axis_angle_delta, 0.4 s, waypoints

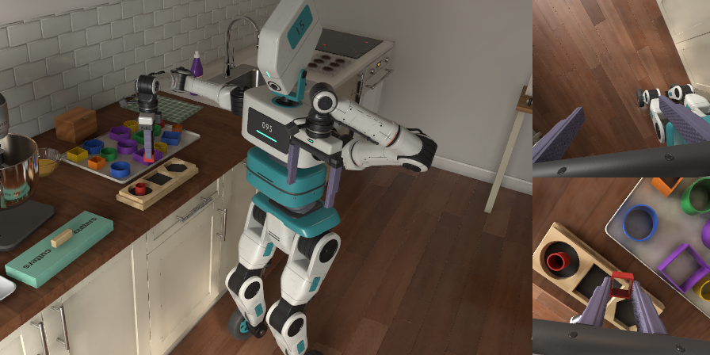R 363 -380 111, 0 0 -100, -64 -77 0, 35. L 320 361 310, 0 0 -100, 0 -100 0, 128. Base. Camera 1234 1130 1017, -61 -62 -50, -74 66 8

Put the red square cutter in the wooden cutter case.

right position: -0.1 4.9 -0.6; rotation: 0.01 0.00 -1.00 24.3; gripper: 2.6
left position: 0.0 0.0 0.0
